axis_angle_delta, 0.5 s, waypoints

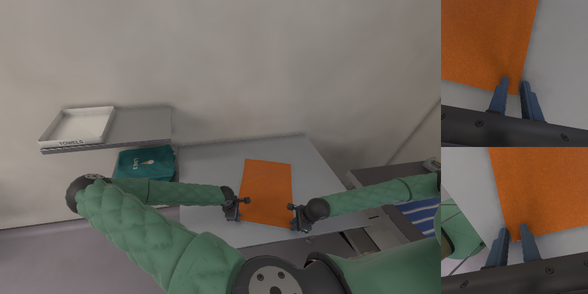R 465 -83 18, 15 21 -97, 96 -28 9, 20. L 537 176 17, 0 -36 -93, -96 27 -10, 20. Base. Camera 31 334 966, 73 -9 -67, -10 -99 2

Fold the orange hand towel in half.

right position: 0.6 -0.2 0.0; rotation: -0.24 -0.97 0.01 3.7; gripper: 0.9
left position: 0.7 -0.2 0.0; rotation: -0.27 -0.96 0.01 3.6; gripper: 0.9
base: 0.0 0.0 0.0
